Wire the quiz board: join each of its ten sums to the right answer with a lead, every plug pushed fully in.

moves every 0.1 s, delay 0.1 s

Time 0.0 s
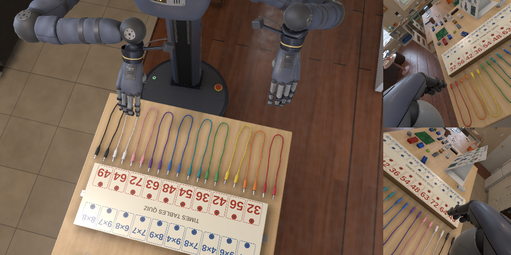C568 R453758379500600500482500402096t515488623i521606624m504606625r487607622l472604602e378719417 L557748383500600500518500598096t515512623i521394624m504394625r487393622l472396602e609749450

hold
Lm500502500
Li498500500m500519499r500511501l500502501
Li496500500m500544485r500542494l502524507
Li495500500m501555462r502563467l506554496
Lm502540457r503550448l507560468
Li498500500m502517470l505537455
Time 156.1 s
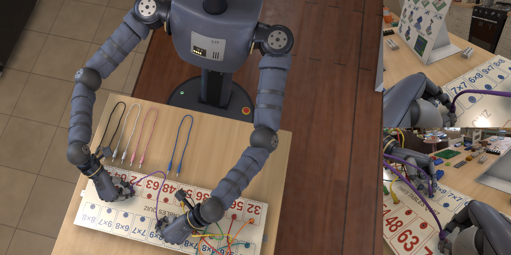C568 R441807315558581509514501401000t514536624i517557626m506545563r490543556l478542551e401788411 L468806288450581531554501584000t515464624i518444626m507455563r490457556l478458551e554789353

hold
hold
hold
R500502500t502511497i501489496 L500502500t501490497i500511496
R500499500500500500500t500502500i500498500 L500499500500500500500t500498500i500502500
R501498500t500499500i500501500 L499498501t500501500i500499500
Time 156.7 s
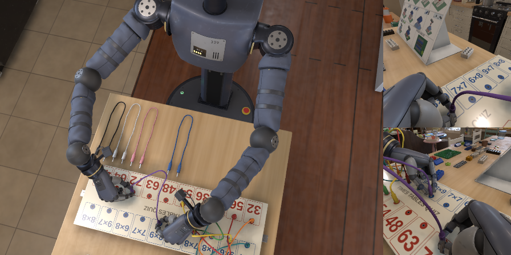C568 R441806315558581509514501401000t514536624i517557626m506545563r490543556l478542551e401788411 L468806288450581531554501584000t515465624i516443626m507455563r490457556l478458551e554789352

R501498501499500500500t500498500i500502500 L499499502500500499500t501502500i501498500
Rt500497499i500503499 L499499502t501503499i501497499
Rt501495499i500505499m500500502r500499501l500499501 Lt500504500i500497500
Rt501497500i499504499m500501504r500500503 Lt500502500
Ri499502500m500499506r500499504l501498505 Lt500500501i499497500m500501503r500501502l500501502
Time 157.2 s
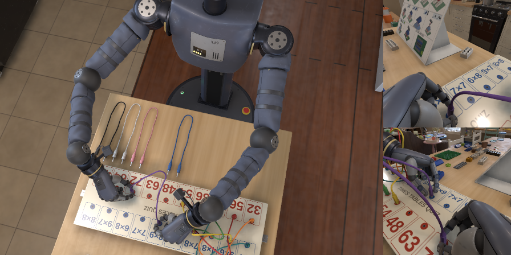C568 R442806315558581508514500401008t514531624i517562626m506545564r490543557l478541551e400788411 L467806288451581531554500584007t515469624i517439626m507455563r490457556l478458551e554789352

Rt500503501i499495500m500498509r500498509l501498508 Lt500497500i499507499m500501512r500502510l501502509
Rt500505500 Lt500495500l501502508
Rt500505500i500494500 Lt500495500
Rt500505500i500494500 Lt500498500i500501499
Rt500501500i500497499 Lt501490497i502513496m500500499r500500499l501500499
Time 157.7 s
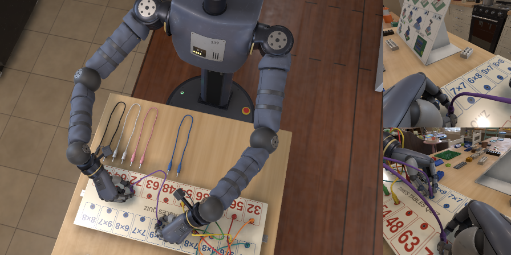C568 R442806315558581508514500401002t515534625i516559626m507543574r490541566l479539559e400788411 L467806288451581531554500584002t515466625i516442626m507456574r490459566l478461559e554788352

Rt501512496i502487495m500500499r500500498l500501499 Lt502479492i504524490m500500497r500500497l501500497
Rt503523490i505476489m500500497r500500497l501500497 Lt504471487i507532484
Rt504530485i506470484l501500497 Lm500500497r500500497l501500497
Rt504529486m500500497r500500497l501500497 Lt504471486i505531483m500500497r500500497
R500503500t504529487i506470484m500500497r500500497 L500503500m500500497l500500498
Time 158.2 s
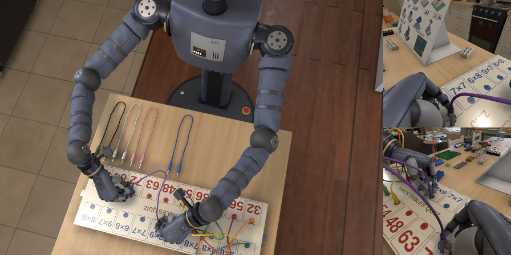C568 R442806315558581508514500401000t515537624i516557625m507543571r490540563l479539557e401788411 L467806288451581531554500584000t514464624i516444626m507456571r490460562l479461556e554789352

R500506500m500500497r500500497l500500498 L500507500t505471487m500500497r500500497l500500498
R500508501m500500497r500500497l500500498 L500509501
R499511500 L500512500501500500500m500500497r500499497l500499498
R499514500m500500497r500501497l500501498e498502502 L500515500
R500516500 L500517500m500500497r500499498l500499498
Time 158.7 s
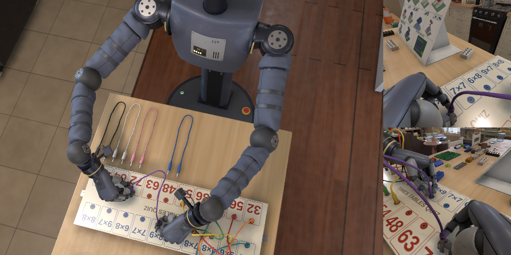C568 R442807315559581507514499401000t516537624i517557625m507544567r490540559l479539554e401789412 L467806288449581531554502584000t515464624i517444626m507456566r490459558l479460553e554789353

R500516500m500500497l500501498 L500518500
R500518500m500501498r499501498l500501499 L500519500
L500519500m500499498r500499499l500499499
R500513500 L500517500
R500507500 L499508500
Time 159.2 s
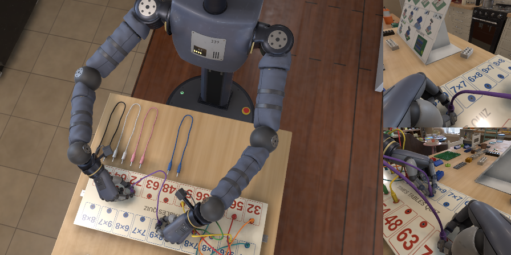C568 R442808315559581507514498401000t516537624i517557625m507545564r490542556l478541551e400789412 L468808288449580531554502584000t516464624i517444626m507455563r490458556l478459551e554790353

R500500500 L499501500e502495498
R500500500 L499500500
R500500500
hold
hold
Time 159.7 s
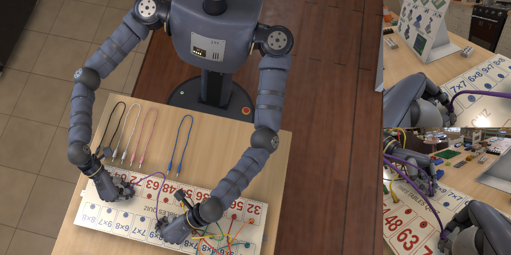C568 R442808315558581508514500401000t515537624i516557625m507545564r490542556l478541551e400788412 L467807288450581532554500584000t515464624i516444626m507455563r490458556l478459551e554789352

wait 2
Rt502515495i503484494 Lt502485495i503517494
Rt500499500i500499500 Lt501500500i500501500
Rt500499500i499501500 Lt500501500i499499500
Rt500498500i499502500 Lt500503500i499498500
Rt500497499i499503499 L499501501t500503500i500497499
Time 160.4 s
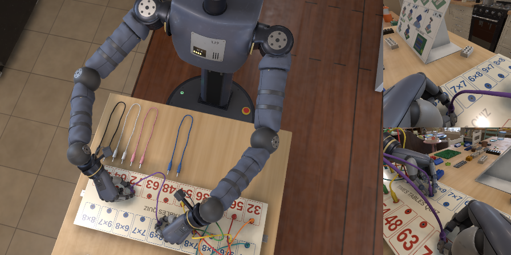C568 R441808315558581508514500401002t515535624i517559626m507545564r490542556l478541551e400788412 L468807288450581532554500584002t515465624i517442627m507455563r490458556l478459551e555789352

Rt500495500i499504499m500500502r500499502l500500502 Lt500506500i499494499m500500502r500501502l500501501
Ri499504499m500499505r501497503l500499504 Lt500503500m500503504r500503503l501503503
Rm500499504r500499506l500499503 L500499500i499497500m500501507r500501506l501502505
R499497501i500501500m500498505r500500504l501498503 L501496499m500500504r500501504
R495492501m500498504r500500503l501499503 L504490498m500500503r500500503l500500502
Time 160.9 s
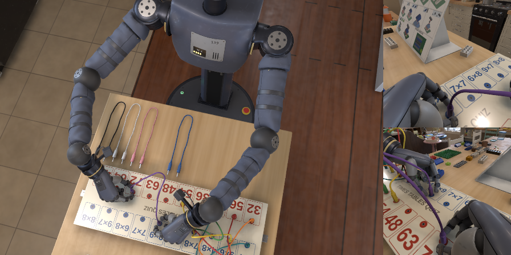C568 R441808315558581508514500401009t515530624i516564625m507544568r490540560l478540555e400788412 L467808288451581532554500584009t515470624i516435626m507457567r490460560l479461554e554789352

R491485502r500500502l501499503 L507483499499501500500m499500502r500500502l500500502
R489480504499499501500m500500502r500500502 L511478501498501499500r500500502
R491475508496496505500r500500502l500500502 L514474506495504498500m500500502r500500502
R495470513492492509500m500501502r500500502 L516471513490508496500m500500502r500500502l500500502
R503469519488488513500r500500502 L518472521484513494500m500500502
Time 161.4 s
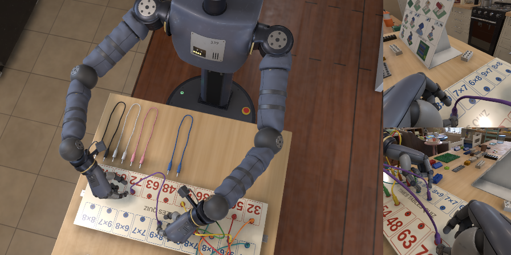C568 R437799317556583508517498401009t515530624i516564625m507542572r490540564l479539558e398784413 L472798289453583530556503583009t515470624i516435626m506457571r490460564l478461557e558786351

R513472526484485516500 L519475529478516492500m500500502r500500502
R524479530481482519500m499501501 L520481537475519491500m500500502l501500501
R532488531479479522500 L520487542472522489500m500499502
R537497530478478523500 L519495545470523488500
R539506527477477523500e494503510 L518502547469524488500
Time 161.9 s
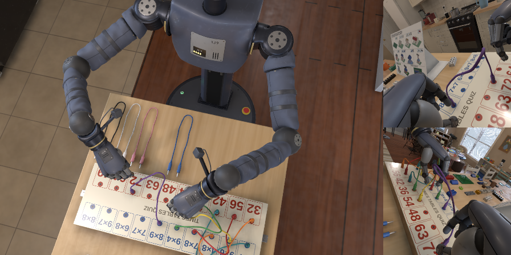C568 R445787330525596491549479415009t515530624i516564625m506543574r490540566l478539559e392781419 L483787304472596502580522555009t515470624i516436626m506457574r490460566l479461559e574787352

R539513524477477523500 L516509547469525488500
R538518521478478523500 L515515545470524488500e534505511
R534522516479480522500 L513521540472522489500
R530526510481481520500 L511526534474520490500
R524527505484484517500 L508528526478518492500
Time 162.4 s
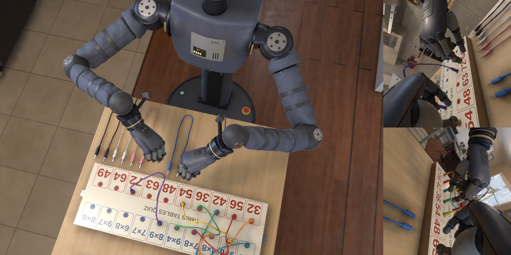C568 R464794341494588454587482453009t515530624i516564625m506543574r490540566l478539559e391784422 L492792327484588456598519502009t515470624i516436626m506456574r490460566l479461559e593791357

R518526501487487513500 L505528518483514493500
R512522499491491509500 L503525511488509495500
R508518497496495504500 L502521505494505498500
R505511497498498501500 L501514502
L500506500
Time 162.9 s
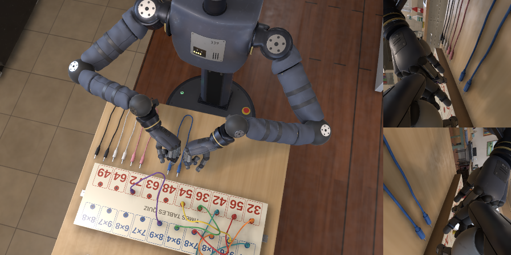C568 R473806340488574434597495476009t515530624i516564625m506543574r490540566l478539559e394791421 L495805335480574436597505477009t515470624i516436626m506456574r490460566l479461559e602796364

R500501500
hold
hold
R500509501495501502500
R501518502489502503500
